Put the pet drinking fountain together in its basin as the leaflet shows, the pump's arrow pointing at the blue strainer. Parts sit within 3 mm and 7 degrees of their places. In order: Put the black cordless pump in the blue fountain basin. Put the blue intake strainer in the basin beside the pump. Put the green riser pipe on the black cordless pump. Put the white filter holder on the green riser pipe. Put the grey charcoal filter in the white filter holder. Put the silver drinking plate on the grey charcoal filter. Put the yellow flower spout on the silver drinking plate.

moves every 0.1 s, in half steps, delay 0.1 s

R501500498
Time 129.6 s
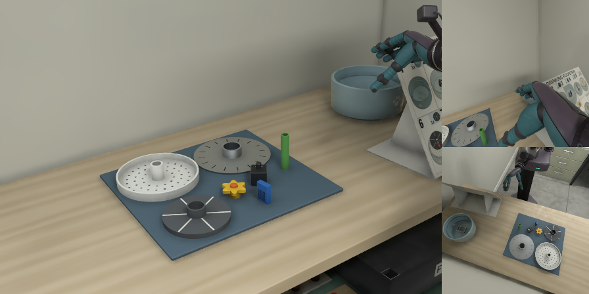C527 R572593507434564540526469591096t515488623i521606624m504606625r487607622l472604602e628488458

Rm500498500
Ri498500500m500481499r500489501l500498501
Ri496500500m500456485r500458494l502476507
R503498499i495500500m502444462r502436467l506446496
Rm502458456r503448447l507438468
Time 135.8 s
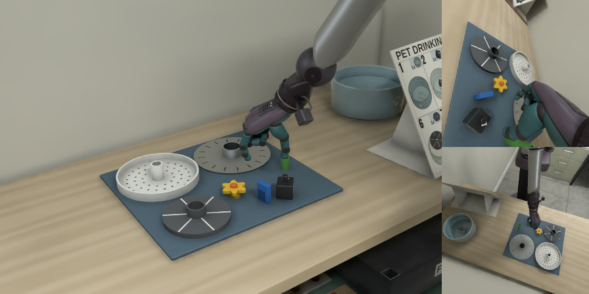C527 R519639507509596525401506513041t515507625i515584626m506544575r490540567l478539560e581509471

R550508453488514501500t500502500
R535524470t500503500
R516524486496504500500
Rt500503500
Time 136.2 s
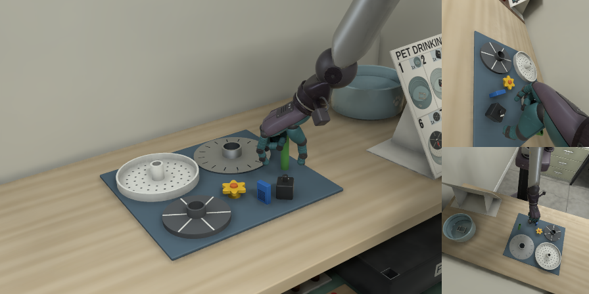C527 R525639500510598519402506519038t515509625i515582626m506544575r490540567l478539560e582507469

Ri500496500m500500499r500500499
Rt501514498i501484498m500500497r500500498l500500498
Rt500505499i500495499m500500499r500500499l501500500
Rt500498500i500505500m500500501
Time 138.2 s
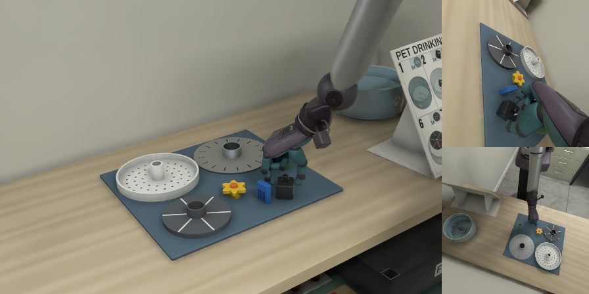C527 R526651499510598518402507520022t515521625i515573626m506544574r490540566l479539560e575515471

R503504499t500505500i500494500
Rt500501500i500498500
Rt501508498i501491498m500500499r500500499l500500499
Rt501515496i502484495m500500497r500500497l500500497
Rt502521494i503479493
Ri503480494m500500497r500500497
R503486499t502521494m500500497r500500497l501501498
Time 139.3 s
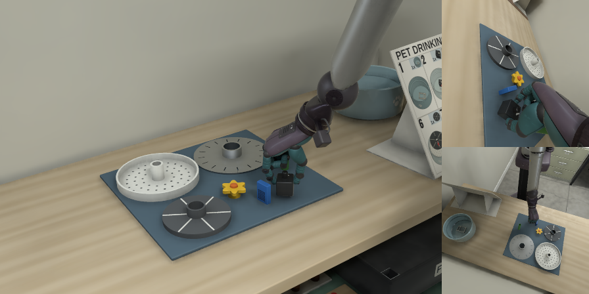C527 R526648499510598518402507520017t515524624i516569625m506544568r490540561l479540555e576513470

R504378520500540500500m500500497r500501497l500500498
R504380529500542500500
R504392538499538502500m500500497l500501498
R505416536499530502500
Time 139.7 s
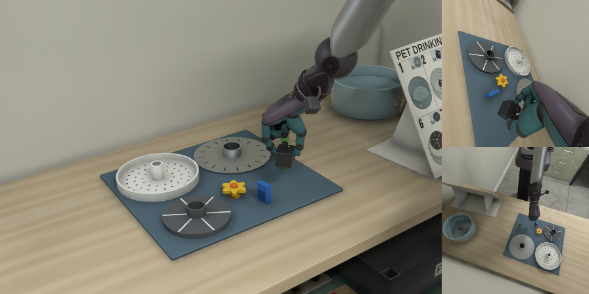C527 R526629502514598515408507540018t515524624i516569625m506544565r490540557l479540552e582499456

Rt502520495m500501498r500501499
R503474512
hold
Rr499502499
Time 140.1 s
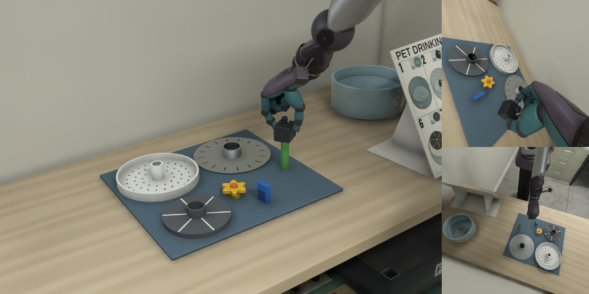C527 R527621506515598513413506549018t515523624i515569625m506545563r490541556l478541551e584497452

hold
hold
B500496500
B499486500
B498471500
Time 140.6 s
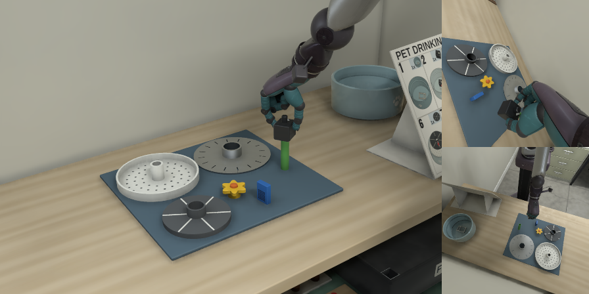C527 R527620506515598513413507549018t515523624i515569625m506545563r490543556l478541551e585497454

B498456500
B497446500
B497440501
B497440501
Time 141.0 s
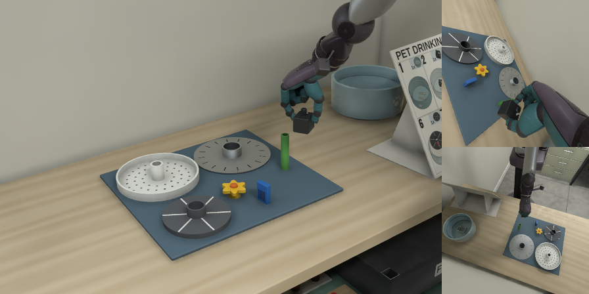C527 R543620518515598513413506549018t515523624i515569625m506545563r490543556l478541551e603496466

B497444501
B497452500
B498464500
B499479500
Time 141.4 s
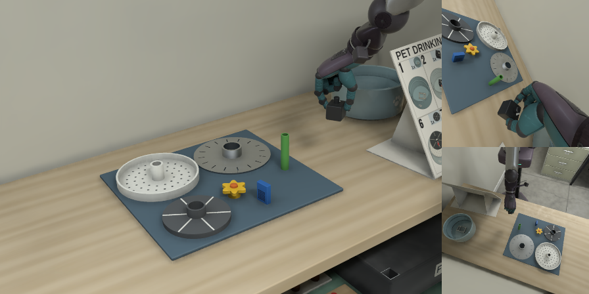C527 R559620529514598513413506549018t515523624i515569625m506545563r490543556l478541551e616497476

hold
R496498494501500498500
hold
hold
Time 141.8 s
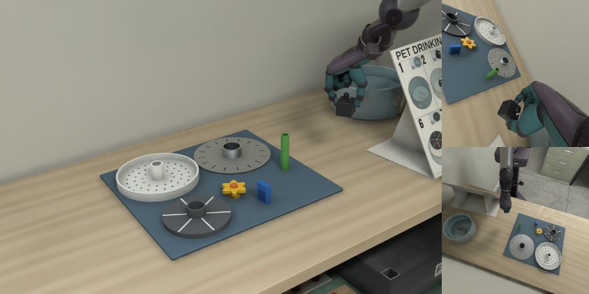C527 R563620532515598513413507549018t515523624i515569625m506545563r490543556l478541551e620497478

hold
R509482509500502500500
R512466521500504500500
R522458551500508500500
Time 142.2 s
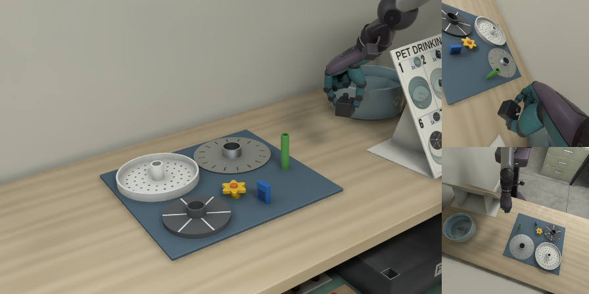C527 R564619532515598513413507549018t515523624i515569625m506545563r490543556l478541551e621496478

R536460580500510500500
R547472608499514502500
R554486622499516502500
R556498630501518503500
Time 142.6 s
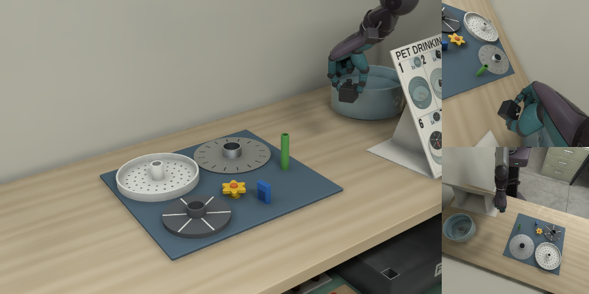C527 R569614544516598512416507554018t515523624i515569625m506545563r490543556l478541551e628496485

R557506633502520501500
R556510635502520501500
R556514635502522501500
R556516635502522501500
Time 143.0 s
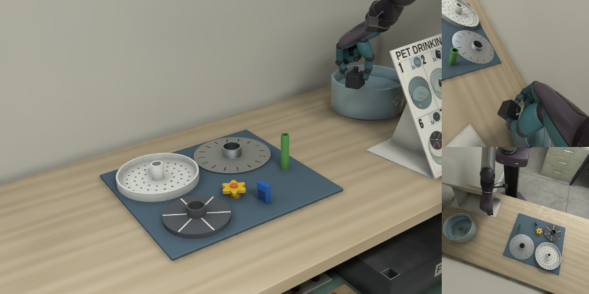C527 R577615565517598511422506562018t515523624i515569625m506545563r490543556l478541551e632501497

R557518633501522503500
R557518633502522501500
R558522631502522501500
R558528631502522501500
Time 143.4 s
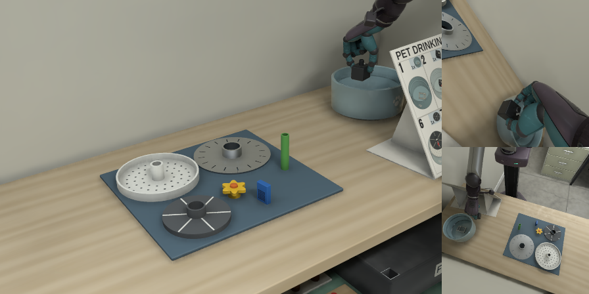C527 R586618585517598509430506571018t515523624i515569625m506545563r490543556l478541551e635509507

R557536628502520501500
R554550622502518501500
R549566613502516501500
R541584594502514501500
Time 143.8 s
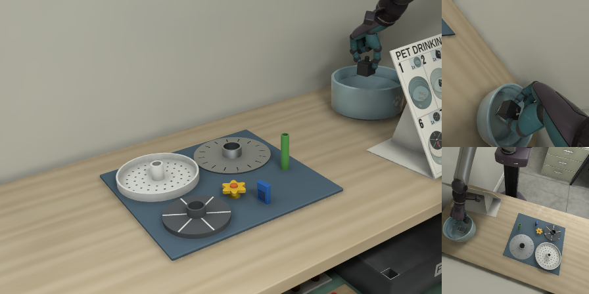C527 R594624605518598507438506578018t515523624i515569625m506545563r490543556l478541551e637521518

R531596573502510501500t503521494l500501500
R522594546
R513580524502504501500
R505552509
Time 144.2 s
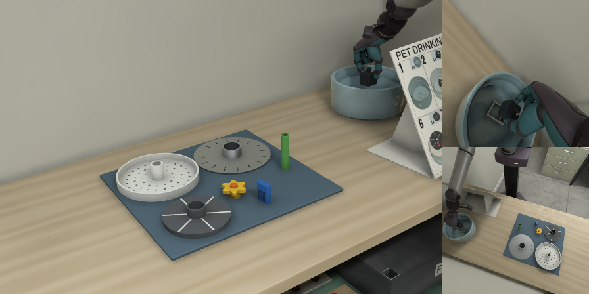C527 R599637616518598506442506581018t516524624i515569625m506545563r490543556l478542551e637533525

R502528501
hold
R501502498
hold
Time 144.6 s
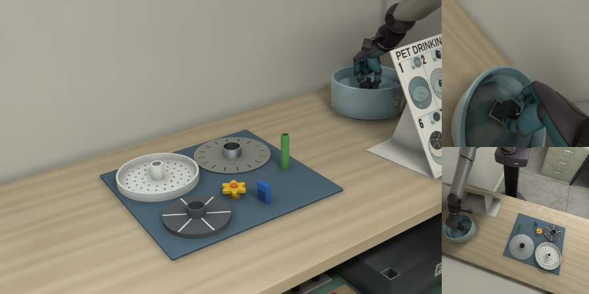C527 R600643617518598507443505582018t516524624i515569625m506545563r490543556l478542551e636538527

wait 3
R500498496
hold
hold
R499496497t501520495
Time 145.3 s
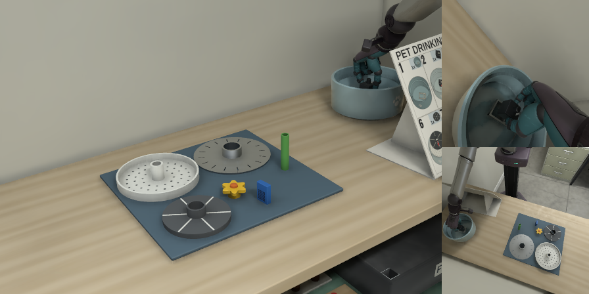C527 R599644617518598507443505582018t516524624i515569625m506545563r490543556l478542551e636538527

hold
hold
R501500498500498500500
R499504497
R500508496499496497500
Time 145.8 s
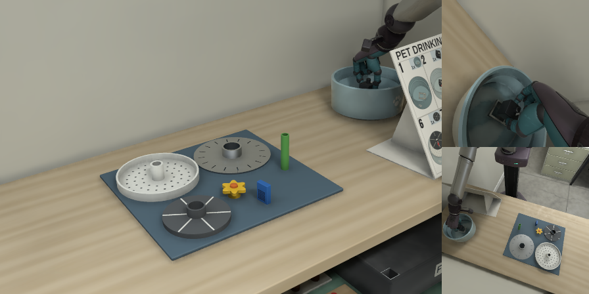C527 R599644617518598507442505581018t516523624i515569625m506545563r490543556l478542551e636538527

R498512495499496497500
R498512495
R500512496500496500500
R501512498
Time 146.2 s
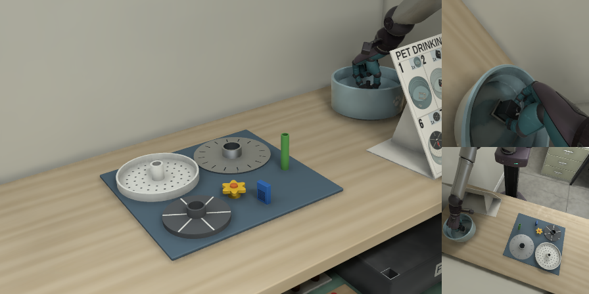C527 R599646616519598507441506580018t516523624i515569625m506545563r490543556l478542551e636540527

R501512498
R501510498500500500500
R501506498
R501504498
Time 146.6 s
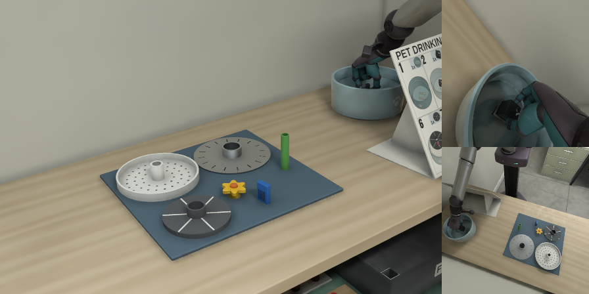C527 R599648616519598507440506580018t516523624i515569625m506545563r490543556l478542551e637541528

hold
R501502498
R501502498
R501506498
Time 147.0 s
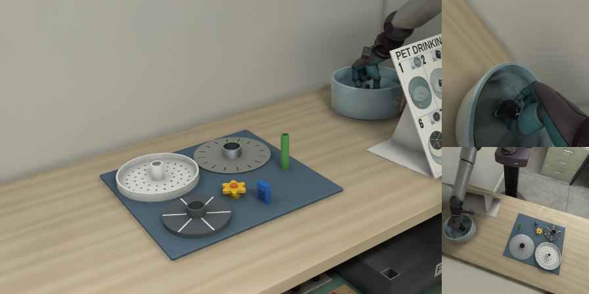C527 R599649616519598507440506580018t516523624i515569625m506545563r490543556l478542551e636542528

R501508498
R501510498
R501512498
R501512498
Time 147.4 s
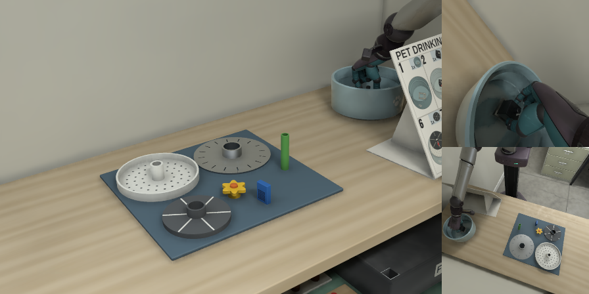C527 R599650617519598507440506580018t515523624i515569625m506545563r490543556l478542551e636543528

R499512497
hold
hold
hold
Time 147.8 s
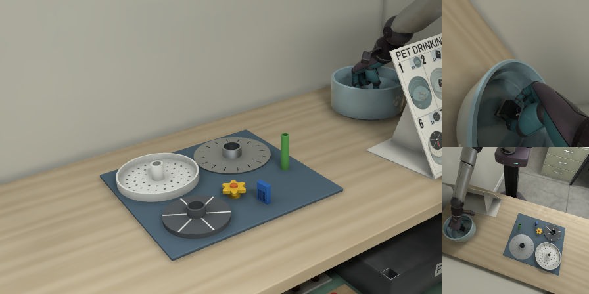C527 R599651616519598507440506580018t515523624i515569625m506545563r490543556l478542551e636544529

Rt501516496i502485496
Rt500505499i500495499
R499498497t500499500i500501500
Rt500497500i500503500
R501498498t500496500i500504500
hold
Rm500500501r500499501l500500501
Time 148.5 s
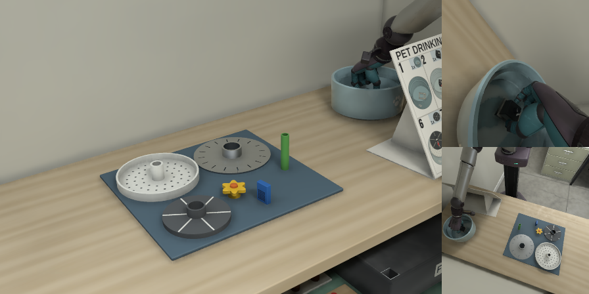C527 R599652616519598507440506580025t515519624i515573625m506545563r490543556l478542551e636544529

Ri500501500m500499506r500498504l501498503
Ri500501500r500499503l501497504
Rm500500506r500499507l500499504
R501494498t500495500i500506500m500500506r500499505l500500502
R501476498t500489500i500512500m500500505r500500504l500500502
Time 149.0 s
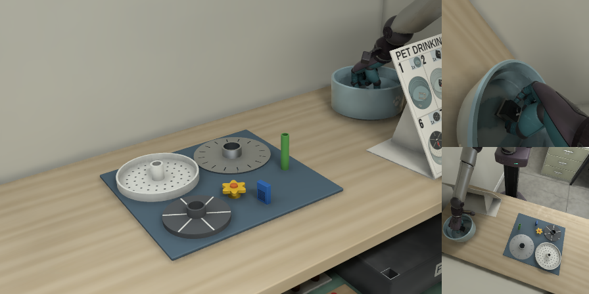C527 R599651616519598507440506580026t515518624i515574625m506544569r490541561l478540555e636544529

R500454496m500500504r500500502l501500502
R494422486m500500502r500500502
R483400471l500500502
R467392446l500500501
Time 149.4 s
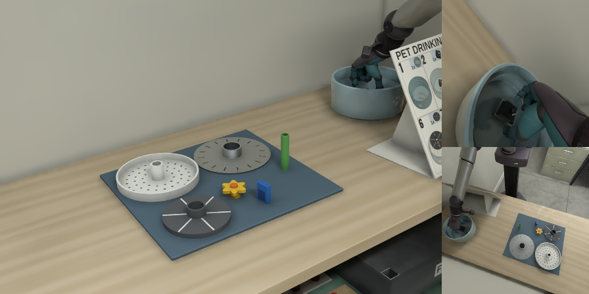C527 R598644616519598507440506580042t515508624i515586625m506544574r490541565l478540558e636536526

R451400423r500500501
R437420402501498498500l501499501
R428440389
R423460380
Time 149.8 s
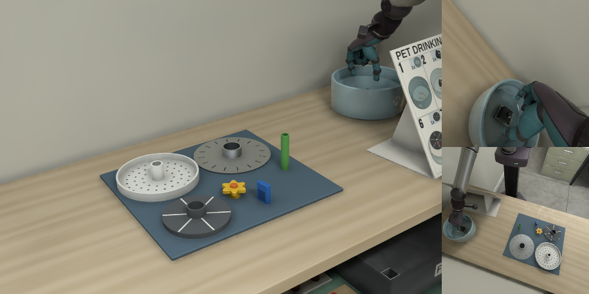C527 R592631607519598507440506580042t515507624i515586625m506544574r490541566l478540559e632525519

R420474376
R421486374501500498500
R420492374
R420496372501498498500
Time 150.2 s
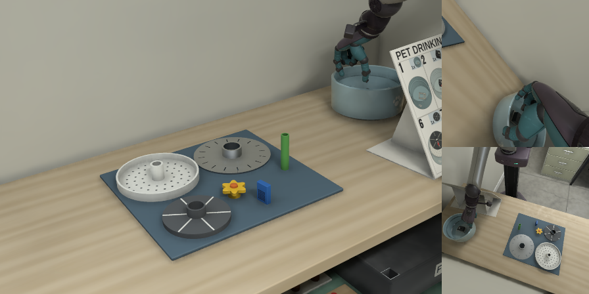C527 R579626588519598508439506579042t515507624i515586625m506544574r490541566l479539559e620515505

R420496374
R419496374501498498500
R419498374
R419498374501498498500
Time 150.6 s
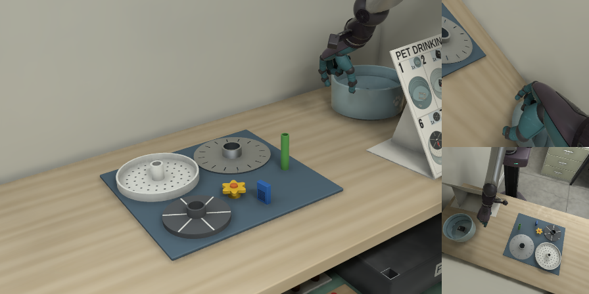C527 R565626567520598509439506579042t515507624i515586625m506544574r490541566l479539559e605512485

R419498374503498499500
R419498374
R419498374
R419498374501498498500
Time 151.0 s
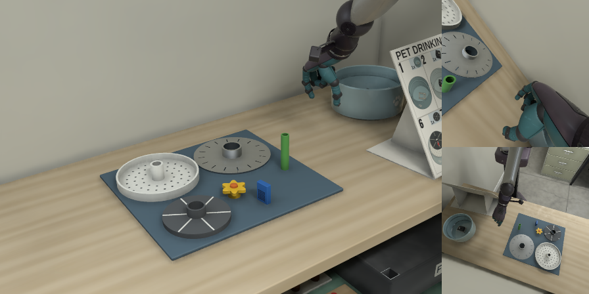C527 R552626547520597510438505578042t515507624i515586625m506544574r490541566l479539559e596513467

R419498374
R419498374501498498500
R419498374
R419500374503498499500
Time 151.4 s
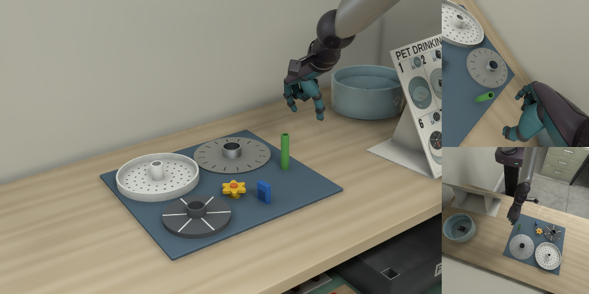C527 R540626531521597510438505578042t515507624i515586625m506544574r490541566l479539559e592515455

R419502374
R420510376
R420518376
R427536386501500498500
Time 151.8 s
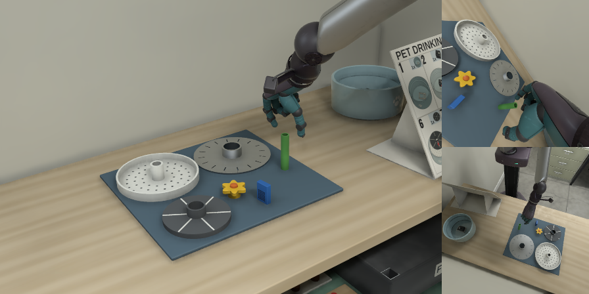C527 R525626509521597511437505578042t515507624i515586625m506544574r490541566l479539559e588522437

R435552397
R454562426
R474564454
R490546479
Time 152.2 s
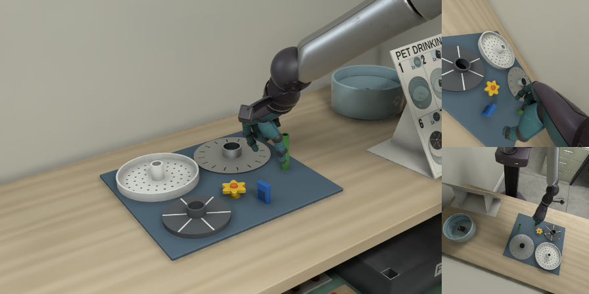C527 R515634494522597512437505578042t515507624i515586625m506544574r490541566l479539559e584532429

R498526490
hold
R503502499
hold
